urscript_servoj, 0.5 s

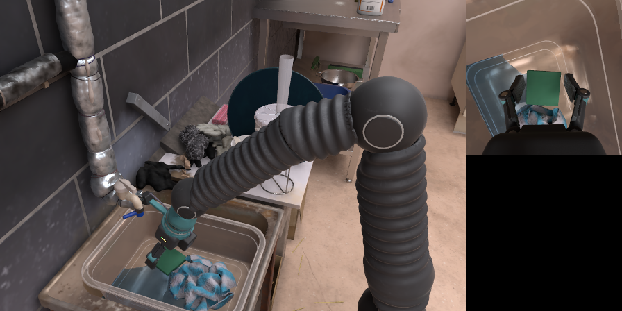R joints 1 9 125 -15 23 26, 559 -36 562, 39 -11 -91, -26 -97 0, 72. Torso joints 151. Camera 217 509 1261, 25 -79 -56, -95 -32 2
servoj([0.0253, 0.1586, 2.1891, -0.2593, 0.3949, 0.4564])
rq_move(64)
set_torso([0.151])

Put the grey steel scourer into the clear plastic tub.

servoj([0.0173, 0.0837, 2.1864, -0.2263, 0.4710, 0.4261])
